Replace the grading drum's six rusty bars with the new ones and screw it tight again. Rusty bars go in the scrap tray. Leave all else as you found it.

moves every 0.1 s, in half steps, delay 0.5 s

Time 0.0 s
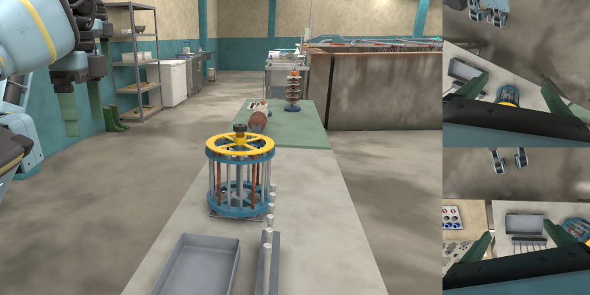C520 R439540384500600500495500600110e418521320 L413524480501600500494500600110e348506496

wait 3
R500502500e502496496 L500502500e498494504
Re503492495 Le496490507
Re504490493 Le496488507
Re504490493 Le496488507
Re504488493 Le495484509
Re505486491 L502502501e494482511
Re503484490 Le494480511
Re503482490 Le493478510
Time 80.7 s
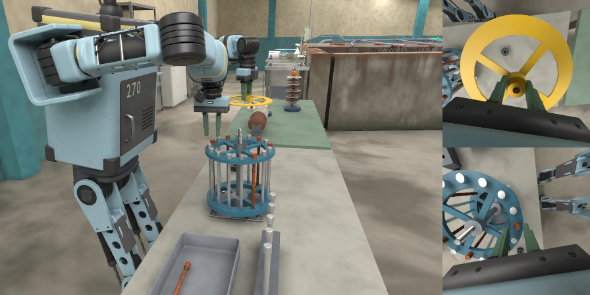C520 R492582497499600500402499520028e479504425 L528566576500600500553500585037e479519636

hold
R498500499500500500472
hold
R500500500
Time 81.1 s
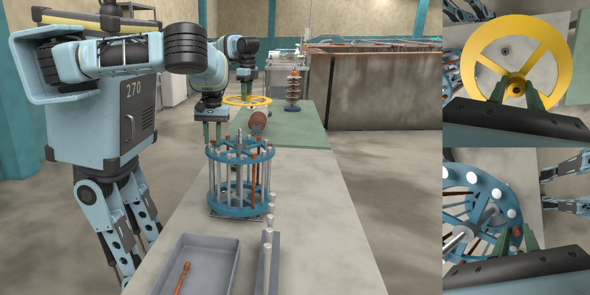C520 R492589497499600500402499520028e480508426 L528566576500600500553500585037e479519636

hold
hold
hold
R500484500
R500464500
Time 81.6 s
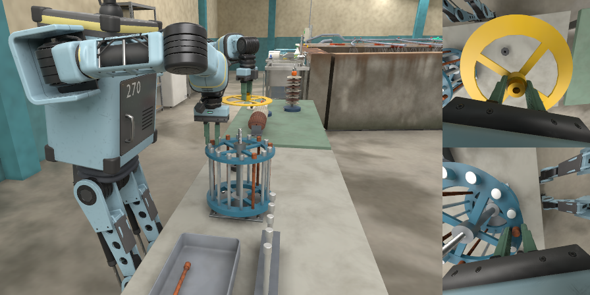C520 R492589497499600500402499520015e480509426 L528566576500600500553500585037e479519636

R500438500e492460494
R498418499e489448492
R500402500e484444491
R499396502e483446493
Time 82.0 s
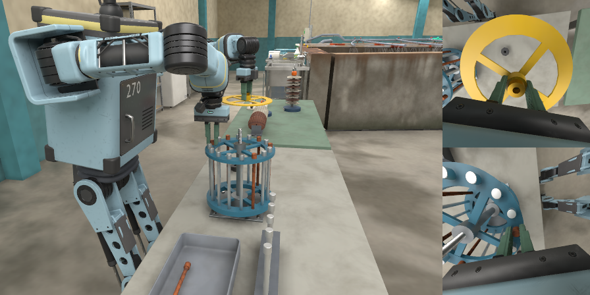C520 R492589497499600500402499520015e481509426 L528566576500600500553500585037e479519636

R500394500e483446493
R500404500e484454496
R500426500e488466498
R499452502501500498500e489476499
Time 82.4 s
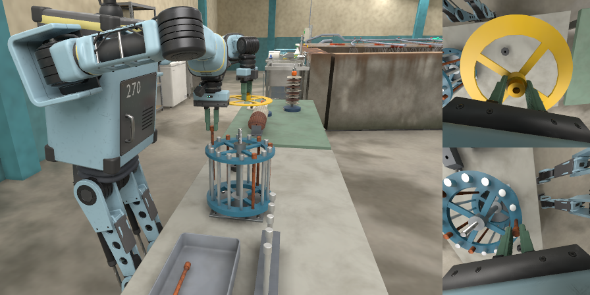C520 R492574497499600500402499520015e479501425 L528566576500600500553500585037e479519636

R500480500
hold
hold
hold
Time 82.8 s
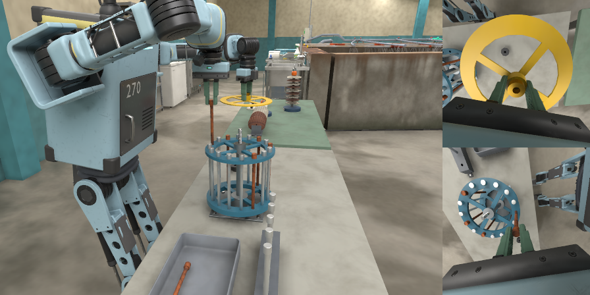C520 R492552498499600500402499520015e475490424 L528566576500600500553500585037e480519636

R499484502
R500464500
R498446495498500499500
R498440487497500501500
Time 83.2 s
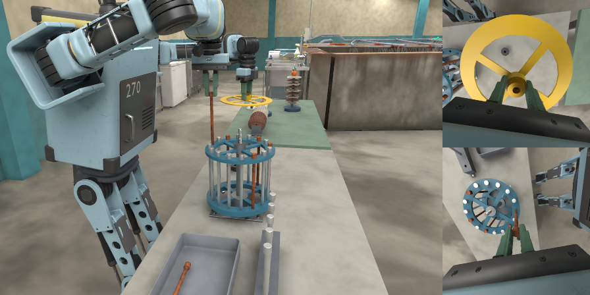C520 R492548498500600500402499520015e474487423 L528566576500600500553500585037e479518636

R497452462492500502500
R495476434487500502500e477480467
R492498409482500504500
R490510395478502504500
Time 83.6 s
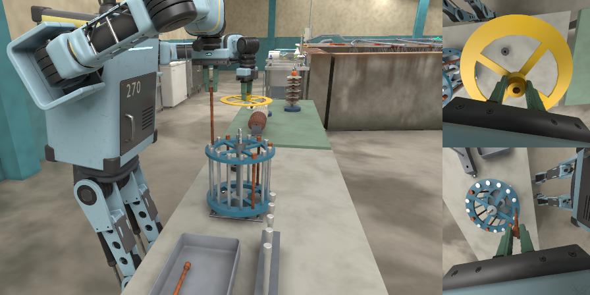C520 R492542498500600500402500520015e473485424 L528566576500600500553500585037e479518636

R489516390478500504500
R490516388478500504500e469504443
R490516388477500506500e466502445
R491518391477500506500e463494455
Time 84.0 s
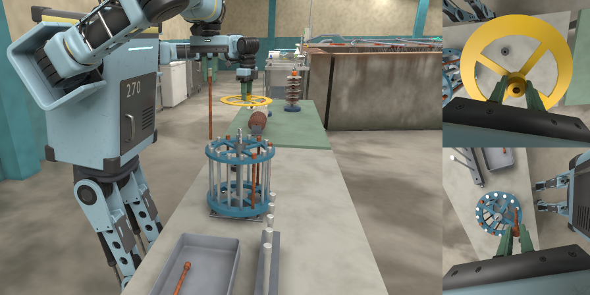C520 R492534487498600493402500520015e469480419 L528566576500600500553500585037e479518636

R490520392478500504500e458486459
R491528393478500504500e463496460
R492536396478500504500e467496469
R492542400478500504500e471500473
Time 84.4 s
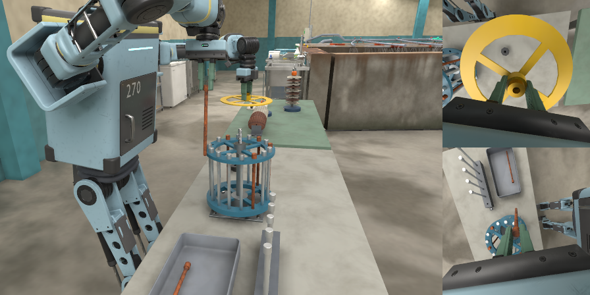C520 R489538463495597476402500520015e463481407 L528566576500600500553500585037e479519636

R491554407478502504500e481518472
R492566414480502503500e492534473
R495574425482500504500e501538478
R496584436484500505500e509548482
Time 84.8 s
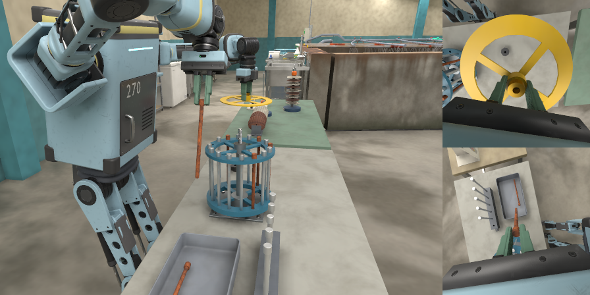C520 R487544439491591460402499520015e455480397 L528566576500600500553500585037e480519636

R496588448486500501500e514556487
R497594460488500501500
R495602470490500502500
R500602479492500502500
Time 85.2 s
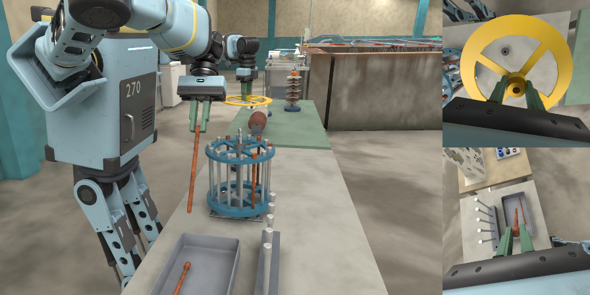C520 R485557419489584447402500521015e450484390 L528566576500600500553500585037e479518636

R501602489495500502500
R500600496496500500506e524578511
R498588499e516572509
R498574499e510556507
